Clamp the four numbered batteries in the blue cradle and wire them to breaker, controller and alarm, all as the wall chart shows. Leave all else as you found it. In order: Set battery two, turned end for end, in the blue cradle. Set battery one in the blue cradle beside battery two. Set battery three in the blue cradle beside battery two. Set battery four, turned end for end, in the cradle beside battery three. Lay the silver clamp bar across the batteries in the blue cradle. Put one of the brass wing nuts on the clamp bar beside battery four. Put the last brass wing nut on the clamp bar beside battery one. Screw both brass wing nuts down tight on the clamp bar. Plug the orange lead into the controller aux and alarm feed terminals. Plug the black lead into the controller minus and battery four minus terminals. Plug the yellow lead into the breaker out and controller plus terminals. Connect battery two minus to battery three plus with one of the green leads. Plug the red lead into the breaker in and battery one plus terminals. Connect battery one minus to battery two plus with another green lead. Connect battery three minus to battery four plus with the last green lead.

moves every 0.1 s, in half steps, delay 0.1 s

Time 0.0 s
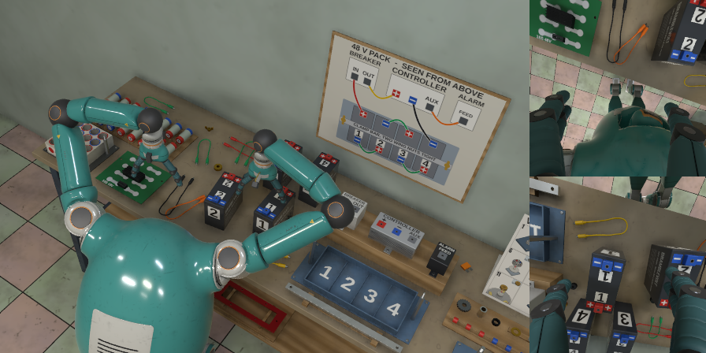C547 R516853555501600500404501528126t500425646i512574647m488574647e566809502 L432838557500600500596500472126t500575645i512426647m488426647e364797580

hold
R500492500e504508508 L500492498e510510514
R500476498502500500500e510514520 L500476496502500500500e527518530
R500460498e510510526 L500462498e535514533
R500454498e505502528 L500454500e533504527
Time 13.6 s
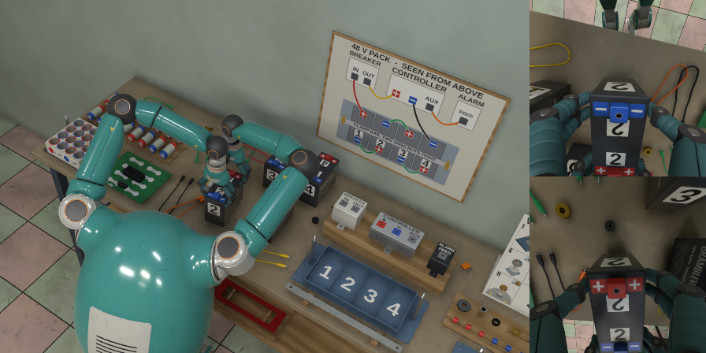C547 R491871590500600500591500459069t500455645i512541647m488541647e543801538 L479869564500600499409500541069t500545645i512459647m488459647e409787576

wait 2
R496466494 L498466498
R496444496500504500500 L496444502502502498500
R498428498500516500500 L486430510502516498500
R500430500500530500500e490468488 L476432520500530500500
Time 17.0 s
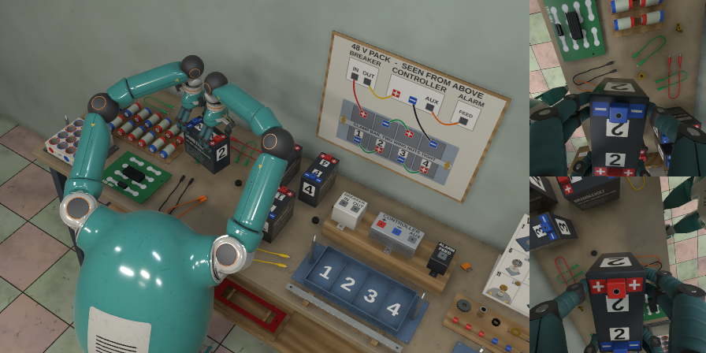C547 R478832593501600499426500432069t500455645i512541647m488541647e522777533 L458831613500600500574500568069t500545645i512459647m488458647e392795586

R478486498500530498500e476492502 L500486520502528500500
R484484496500522500500e480492500 L500484514502522500500
R490484494500512500500e490494498 L500486506502512500500
Re496496498
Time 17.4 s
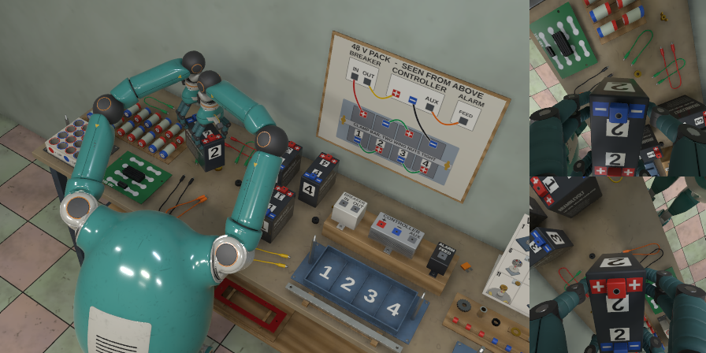C547 R473832594501600499413500451069t500455645i512541647m488541647e518776534 L459830618500600500587500549069t500545645i512459647m488458647e396796586

L498484498
hold
R500486494
B501499495
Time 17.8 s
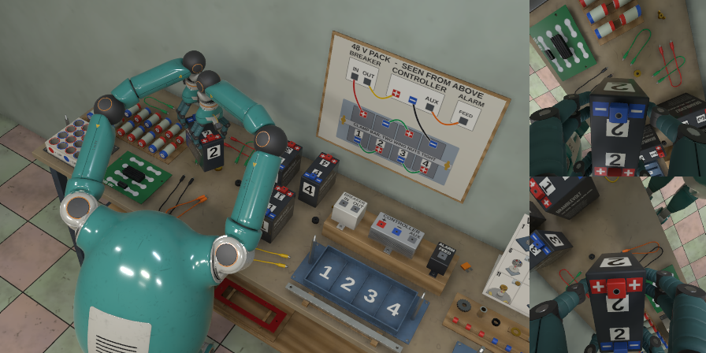C547 R473832594501600499412500453069t500455645i512541647m488541647e518776535 L459831618500600500588500547069t500545645i512459647m488458647e396796586

B501498487
B502496478
B503494469
B504492460
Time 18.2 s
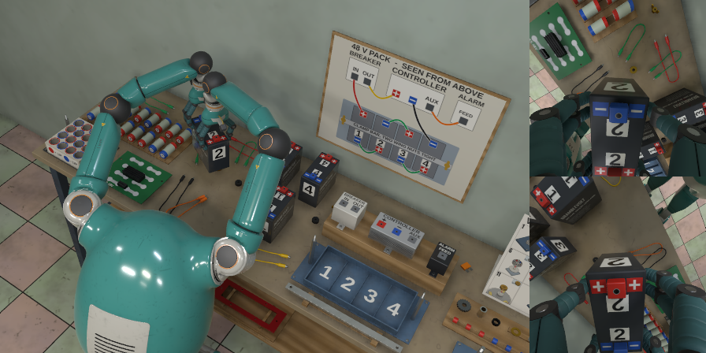C547 R479832592501600499410500457069t500455645i512541647m488541647e521776532 L467831618500600500590500543069t500545645i512459647m488458647e401796587

B505491453
B506489446
B506488439
B506487433
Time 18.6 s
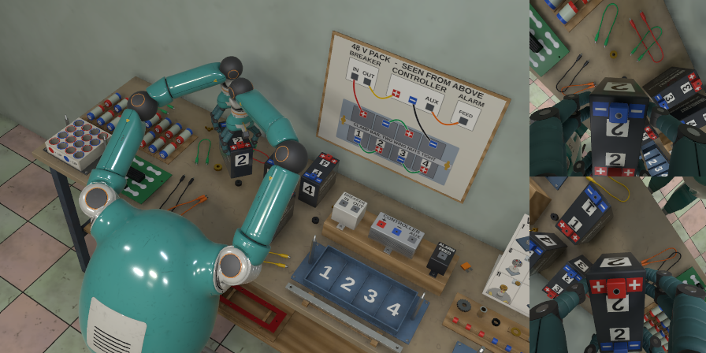C547 R500832585500600499404500471069t500455645i512541647m488541647e531776520 L492831612500600500596500529069t500545645i512459647m488458647e421796592

B506486429
B507486425
B507485422
B507485420
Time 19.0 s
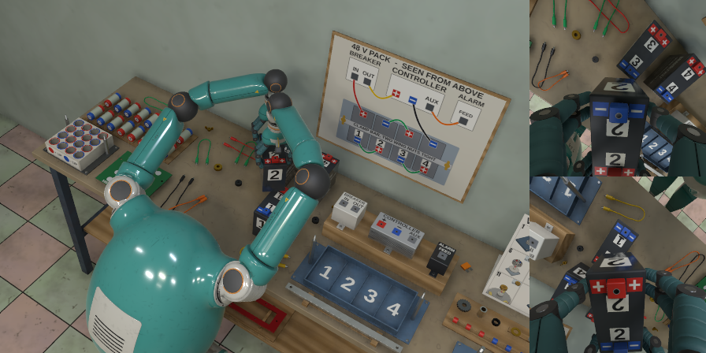C547 R529832568500600499400500493069t500455645i512541647m488541647e544776499 L526831596500600500600500507069t500545645i512459647m488459647e451796593

B508484419
B508484420
B507485421
B507486424
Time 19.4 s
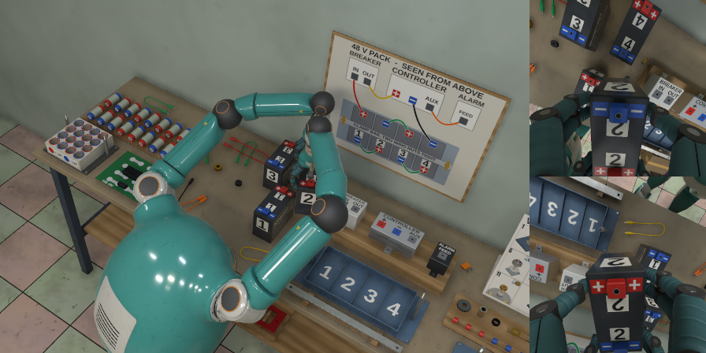C547 R555832543500600499402500518069t500455645i512541647m488541647e553776472 L560831571500600500598500482069t500545645i512459647m488459647e486796586

B507486427
B506486432
B506488437
B506489443
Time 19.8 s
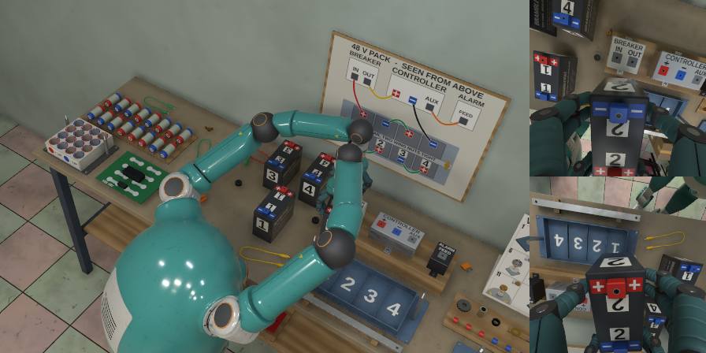C547 R572832516500600499408500539069t500455645i512541647m488541647e554776446 L583831542500600500592500461069t500545645i512459647m488459647e515796572

B505491450
B504492458
B503493466
B502495475
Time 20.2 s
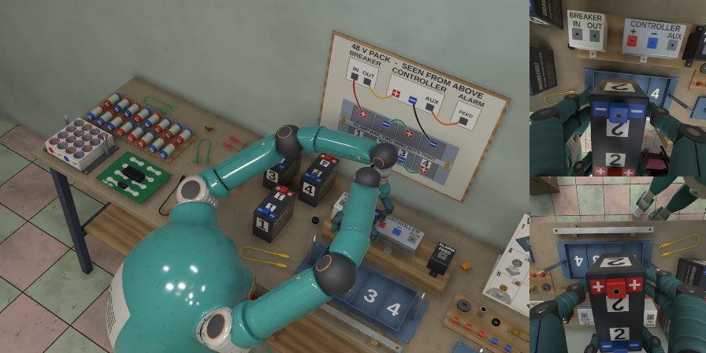C547 R580832496500600499414500552069t500455645i512541647m488541647e552776429 L595831520500600500586500448069t500545645i512459647m488459647e533796559

B502497484
B501499493
hold
hold
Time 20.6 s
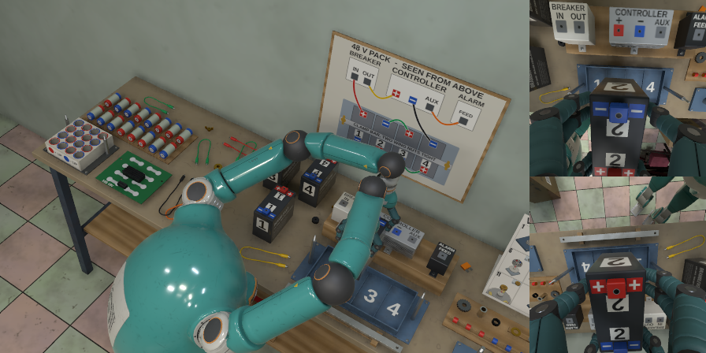C547 R582832490500600499417500555069t500455645i512541647m488541647e551776423 L597831514500600500583500445069t500545645i512459647m488459647e539796554

hold
hold
hold
hold
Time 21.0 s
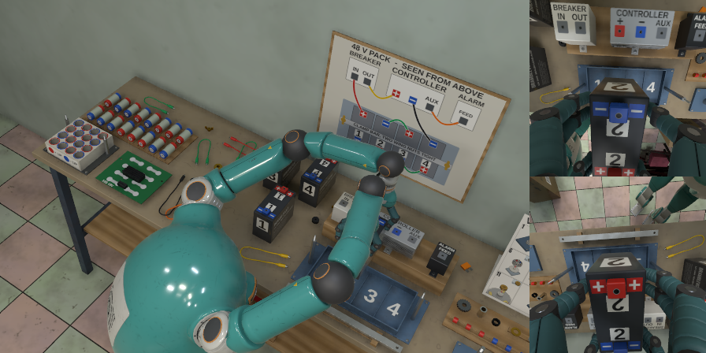C547 R582832491500600499417500555069t500455645i512541647m488541647e551776423 L597831514500600500583500445069t500545645i512459647m488459647e538796554

hold
R492502504502498500500 L492500506502498500500
R492520510504498498500 L488518510504498498500
R494542508 L490540510
R496554504502498498500 L492550504502498498500
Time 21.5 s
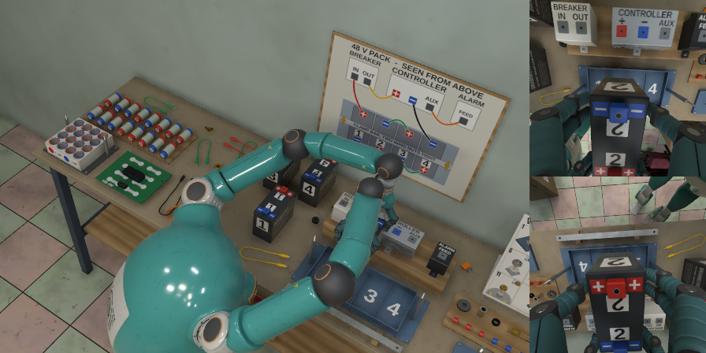C547 R581836492500600500416500555069t500455645i512541647m488541647e552777423 L596834516500600501584501445069t500545645i512459647m488459647e538798557

R496560500 L494558500
R498558498 L494558498
R498556498 L494558498
R496556498 L494556498500500500500
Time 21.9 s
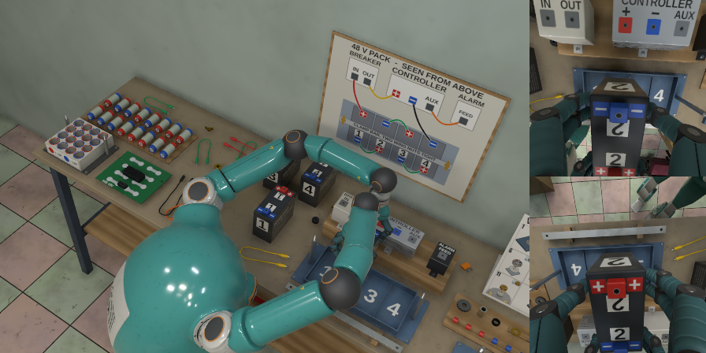C547 R581851493500600501416499554069t500455645i512541647m488541647e556782422 L596849516500600502584501446069t500545645i512459647m488459647e539804562

R496544498500500500500 L494544498
R498528498 L494528498
R498506498 L494506498
R496490498
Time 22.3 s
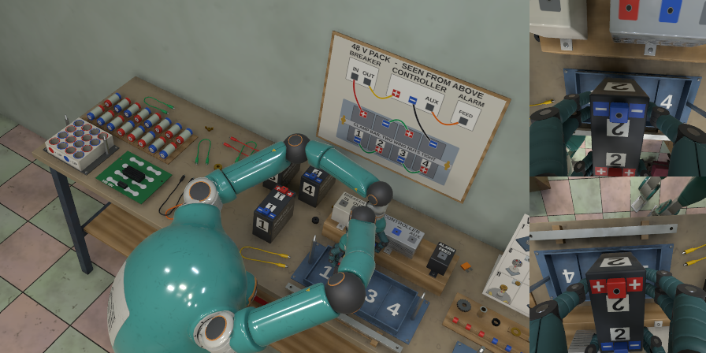C547 R581864493499600501416499554069t500455645i512541647m488541647e559786423 L596862517500600502585501447069t500545645i512459647m488459647e540810565

hold
hold
hold
R496486500
R496490500500502498500 L494488498
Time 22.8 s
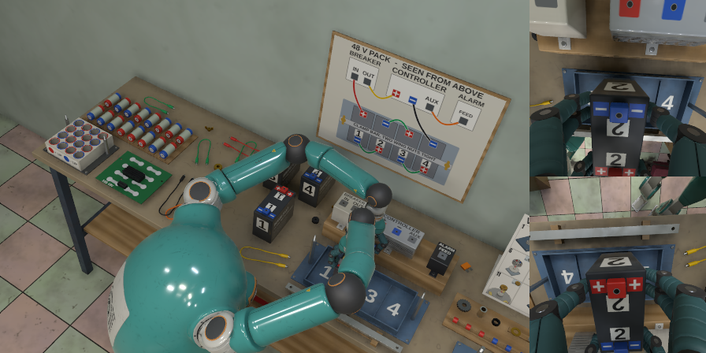C547 R581865493500600501415499553069t500455645i512541647m488541647e559786423 L596863516500600502585501447069t500545645i512459647m488459647e540811565

R494494502 L494492498500504498500
R494496502502504498500 L494496498
R496496500 L494496498
R498494498e498496504 L494496498
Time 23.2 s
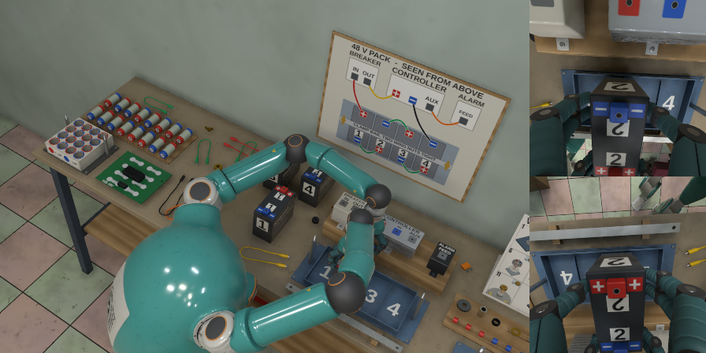C547 R581867493500600501416499555069t500455645i512541647m488541647e559787423 L596864517500600502584501446069t500545645i512459647m488459647e540811566

R498496498500500500500e498498506 L494496498
R498496500e500500506 L494496498
R498496500e502502504 L494496498
R498494500e500500502 L496494498
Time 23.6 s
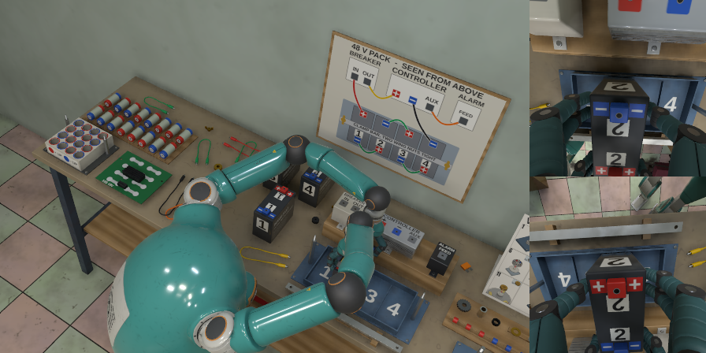C547 R581869493500600501416499554069t500455645i512541647m488542647e560787424 L596867517500600502584501446069t500545645i512459647m488459647e540813566

R496496498e500500504 L494498496
R496496498e500500504 L494498496
R498494500e500500502 L494494498
R498498500e502502504 L494496498
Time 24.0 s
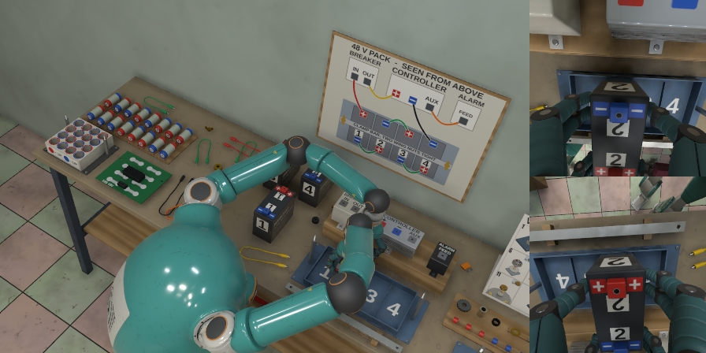C547 R581871493500600501416499555069t500455645i512541647m488541647e560788424 L596869517500600502584501446069t500545645i512459647m488459647e541814566

R498496500e500500504 L494496498
R498494498e500500504 L494494498
R496498498e502502504 L494498496
R498496500e500500504 L494496498
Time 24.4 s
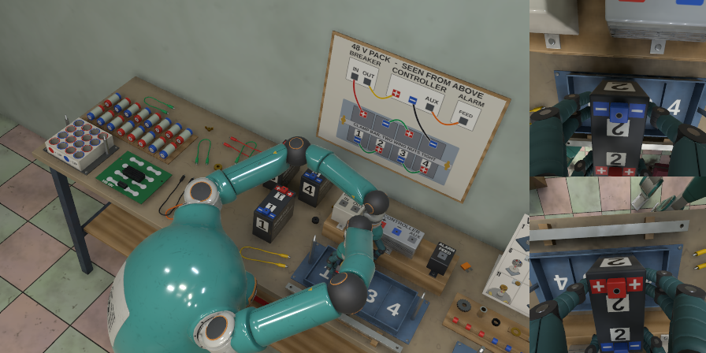C547 R581874493500600501416499554069t500455645i512541647m488541647e561789425 L596872517500600502584501446069t500545645i512459647m488459647e541815567

R498500498e500500504 L494498498
hold
R496486500 L494486498
hold
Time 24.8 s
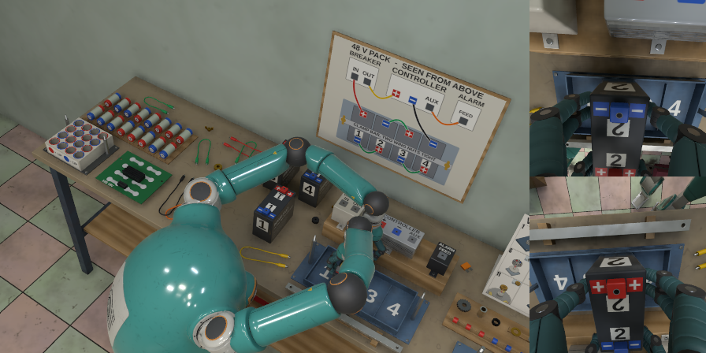C547 R581874493500600502416499554069t500455645i512541647m488541647e561789425 L596872517501600502584500446069t500545645i512459647m488459647e541815566

hold
hold
hold
hold
R496486498500500500500
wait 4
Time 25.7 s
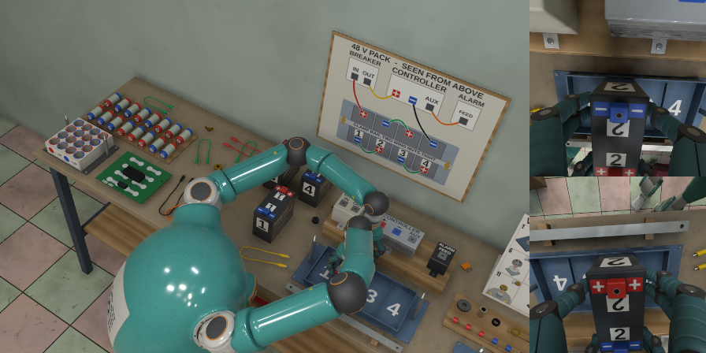C547 R581874493499600501416499554069t500455645i512541647m488541647e561789425 L596872517500600502584501446069t500545645i512459647m488459647e541815566

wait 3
R496500500t500535492i500472494m500472494 L494500498t500465492i500528494m500528494
R496500500500502498500t500512499i500490499m500490499 Lt500488499i500510499m500510499
R498500500t500499500i500501500m500501500 L494502498t500501500i500499500m500499500
R498502498t500498500i500502500m500502500 Lt500502500i500498500m500498500
R498500498t500498500i500503500m500503500 L496500498t500502500i500497500m500497500
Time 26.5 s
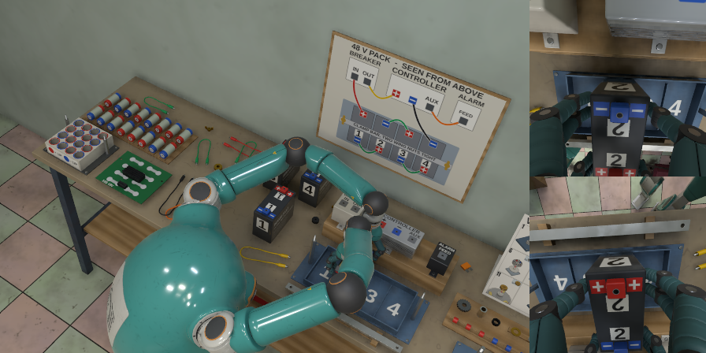C547 R581874493500600501416499555072t500454645i512542647m488542647e561789425 L596872517501600502584500446071t500547645i512458647m488458647e541815567

R498494498t500497500i500504500m500504500 L498496500t500503500i500496500m500496500
R498482500t500493500i500509500m500509500 L498484502t500507500i500491500m500491500
R498466500m500507500 L498468502
R498448498t500497500i500505500 L500448500t500503500
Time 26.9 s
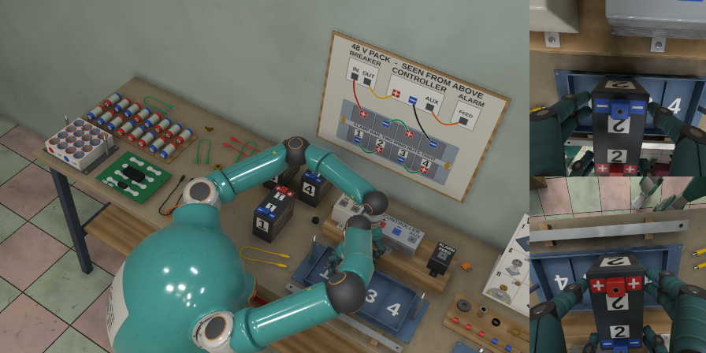C547 R581872493500600501417499555081t500450645i512547647m488547647e561788425 L596870516501600502584500445080t500551645i512454647m488454647e541814567

R498436498 L500436500t500499500
R498446500 L498446498
R500464500 L498466500
R500482500 L500484500
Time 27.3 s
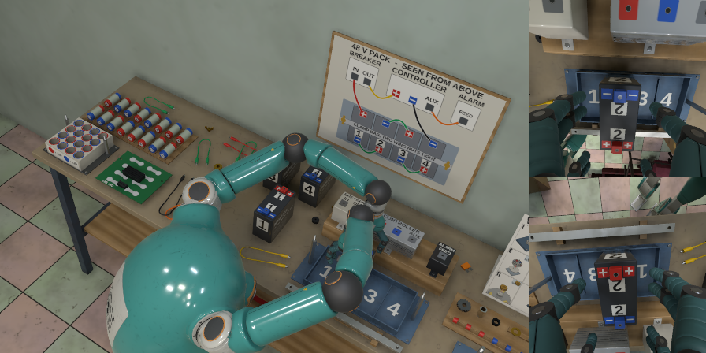C547 R580861493500600501417500555088t500446645i512552647m488551647e558784423 L595859516501600502584500445088t500553645i512448647m488448647e540809565

hold
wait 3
L500498500
R502498500 L500496500
R504498500
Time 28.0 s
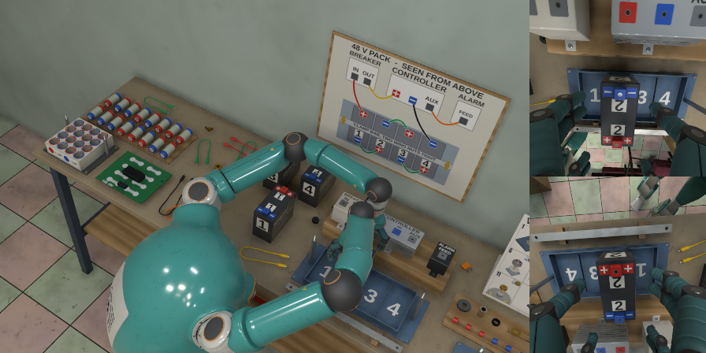C547 R580859493500600501417500555088t500446645i512552647m488551647e557784423 L595857516501600502584500445088t500553645i512448647m488448647e540808565

hold
hold
hold
R484498514500502500500t500494500i500507500m500508500 L488498512500504500500t500508501i500492500m500492500
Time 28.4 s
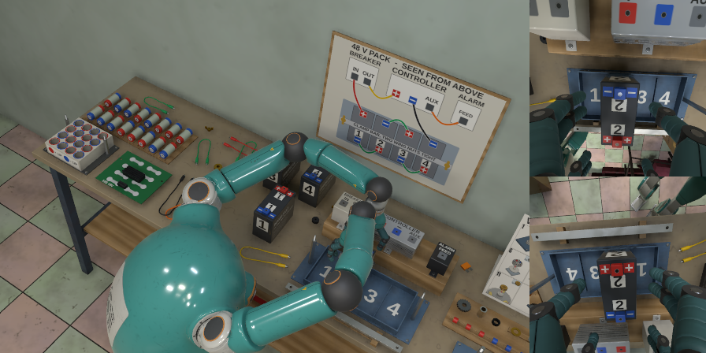C547 R581859493500600501417500555088t500446645i512552647m488551647e558784423 L595857516501600502584500445088t500553645i512448647m488448647e540808565

R469498531500506500500t500493500i500508500 L474498526500506500500
R453496547500510500500 L461496543500510500500t500506500
R441496557500512500500 L451496551498512502500
R437498561498514500500 L449496553498512502500
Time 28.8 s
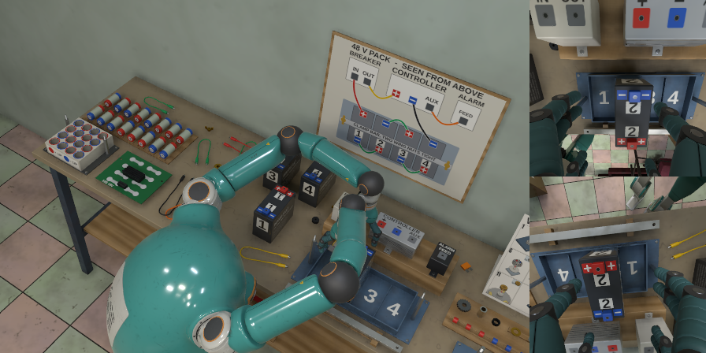C547 R573858500500600501420500560102t500440645i512559647m488559647e556783428 L589856523501600502580500440102t500560646i512441647m488441647e536808571

R439498561498514500500 L449496553500514500500
R439496561500514500500 L447496553500514500500
R437496561500514500500 L447496553498514502500
R437496561500514500500e463490559 L447496551498514502500e447496549
